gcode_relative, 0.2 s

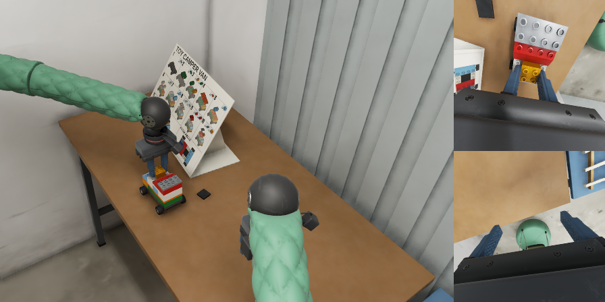R 732 -105 255, 0 0 -100, 0 -100 0, 110. L 700 408 106, -1 -1 -100, -99 -17 1, 30. Base. Camera 407 -499 993, 38 66 -65, 89 -46 5

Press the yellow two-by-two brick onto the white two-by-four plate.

T2 G91 G1 X0.3 Y-0.2 Z-2.0 A0.0 B0.0 C0.0 S0.0
